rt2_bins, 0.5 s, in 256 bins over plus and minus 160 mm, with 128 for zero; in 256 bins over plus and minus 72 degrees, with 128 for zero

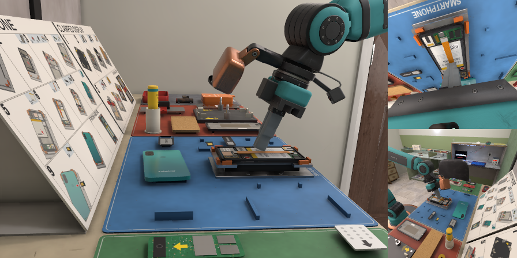R 569 85 51, 35 0 -94, -1 100 0, 0. Camera 751 679 240, -9 -96 -26, -100 8 3

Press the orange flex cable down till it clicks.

0 128 128 121 128 128 128 255
